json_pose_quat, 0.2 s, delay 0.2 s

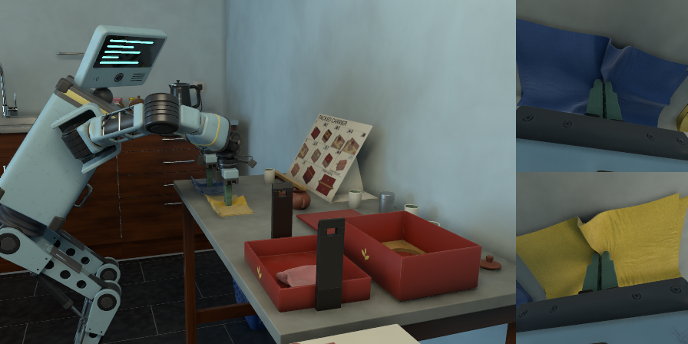R 534 -300 14, 1 0 -100, 1 -100 0, 2. L 523 -31 14, 0 0 -100, 2 -100 0, 2. Base. Camera 174 -1858 479, 28 93 -22, 96 -28 1
{"right": {"position": [0.534, -0.300, 0.014], "rotation": [0.001, 1.000, 0.005, 0.003], "gripper": 0.002}, "left": {"position": [0.523, -0.031, 0.014], "rotation": [0.000, -1.000, -0.008, 0.000], "gripper": 0.002}, "base": [0.000, 0.000, 0.000]}

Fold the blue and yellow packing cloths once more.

{"right": {"position": [0.534, -0.300, 0.012], "rotation": [0.001, 1.000, 0.005, 0.002], "gripper": 0.000}, "left": {"position": [0.523, -0.031, 0.012], "rotation": [0.001, -1.000, -0.007, 0.000], "gripper": 0.000}}
